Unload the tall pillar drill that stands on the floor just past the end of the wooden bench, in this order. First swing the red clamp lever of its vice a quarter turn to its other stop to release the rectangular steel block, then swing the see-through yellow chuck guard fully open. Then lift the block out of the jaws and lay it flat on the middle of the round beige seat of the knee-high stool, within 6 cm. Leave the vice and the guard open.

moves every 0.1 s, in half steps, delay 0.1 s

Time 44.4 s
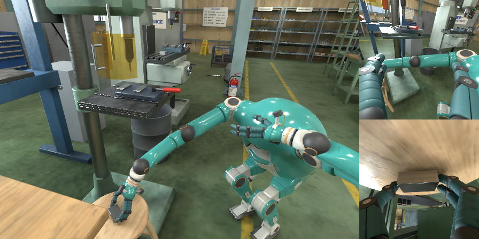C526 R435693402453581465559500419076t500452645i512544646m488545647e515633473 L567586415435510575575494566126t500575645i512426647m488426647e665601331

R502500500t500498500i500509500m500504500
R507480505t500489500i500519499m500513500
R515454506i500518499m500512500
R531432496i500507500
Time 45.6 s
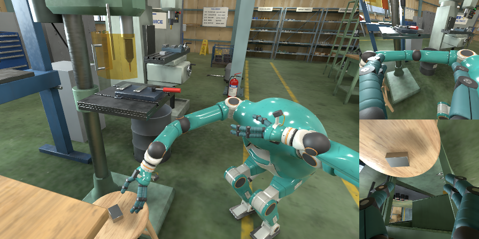C526 R453664394453581465559500419100t500441645i512559646m488558647e508625482 L567586415435510575575494566126t500575645i512426647m488426647e665601331

hold
R500500500
hold
hold
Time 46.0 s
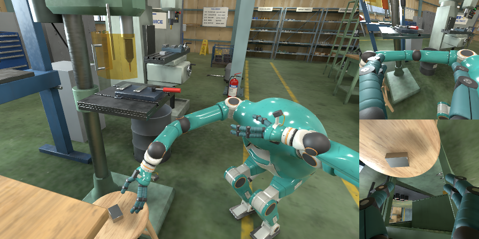C526 R453665394453581465559500419100t500441645i512559646m488558647e508625482 L567586415435510575575494566126t500575645i512426647m488426647e665601331

hold
hold
hold
hold
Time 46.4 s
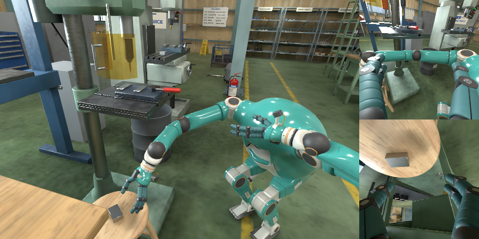C526 R453665394453581465559500419100t500441645i512559646m488558647e508625482 L567586415435510575575494566126t500575645i512426647m488426647e665601331

done
